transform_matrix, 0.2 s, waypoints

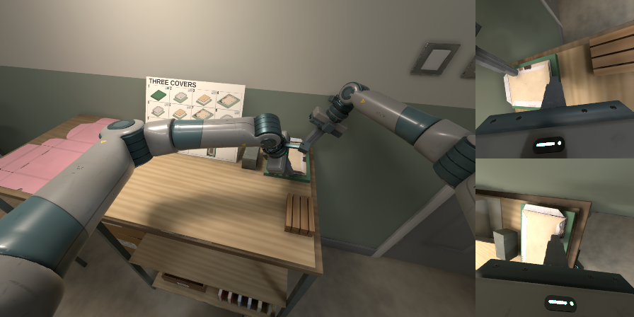R 781 -226 55, 8 41 -91, -16 -89 -42, 0. L 634 -148 58, 33 -41 -85, -89 16 -42, 0. Base. Camera 141 4 540, 75 5 -66, 6 -100 0
right matrix: 0.984 -0.159 0.075 0.781 -0.176 -0.893 0.414 -0.226 0.002 -0.421 -0.907 0.055; gripper: 0.000
left matrix: -0.312 -0.891 0.329 0.634 -0.897 0.162 -0.411 -0.148 0.313 -0.424 -0.850 0.058; gripper: 0.000
base: 0.000 0.000 0.000

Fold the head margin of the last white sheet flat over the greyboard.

right matrix: 0.983 -0.166 0.077 0.781 -0.183 -0.890 0.417 -0.226 -0.001 -0.424 -0.906 0.053
left matrix: -0.311 -0.891 0.330 0.666 -0.897 0.161 -0.411 -0.153 0.313 -0.424 -0.850 0.058
